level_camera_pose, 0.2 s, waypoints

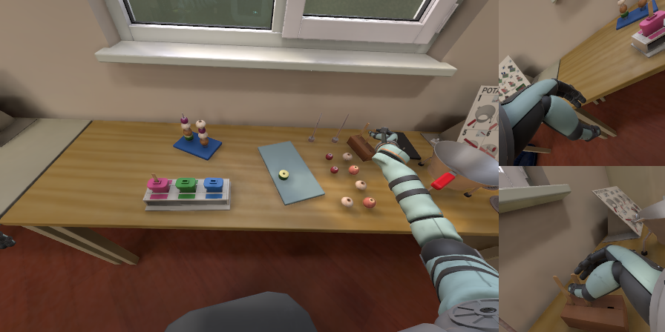R 513 438 558, -17 34 92, 98 -3 19, 17, tips 13 24 104, 18 54 105, 4 54 105. L -496 418 90, 13 99 5, 31 1 -95, 45, tips 13 -10 104, 18 -68 105, 4 -68 105. Base. Head -12 40. Camera 551, 3 76 64, 100 -4 0
R628609390483534592598497519017t500500500i500500500m500500500 L376604273513599505531501405045t500500500i500500500m500500500 B500500500 E500500

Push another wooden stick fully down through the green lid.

R628610391t500501500 Lm500501500
